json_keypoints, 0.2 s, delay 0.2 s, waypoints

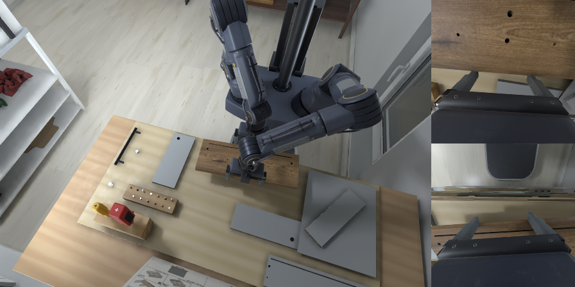R 329 -64 100, -2 -1 -100, -10 100 -1, 110. L 488 -50 102, 2 0 -100, -10 100 0, 110. Base. Camera 860 -32 988, -48 -17 -86, -30 95 -2
{"right": {"points": [331.1, -62.5, 220.3, 335.2, -128.6, 100.9, 322.9, 0.8, 99.7]}, "left": {"points": [485.5, -50.4, 221.5, 482.1, 14.5, 101.6, 494.5, -114.5, 101.5]}, "base": [0.0, 0.0, 0.000]}

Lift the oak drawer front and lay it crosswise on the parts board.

{"right": {"points": [323.2, -51.9, 208.8, 323.5, -116.9, 88.8, 322.4, 13.1, 88.8]}, "left": {"points": [469.0, -52.6, 208.0, 468.9, 12.7, 88.2, 470.0, -117.0, 87.7]}, "base": [0.6, -0.6, -0.001]}
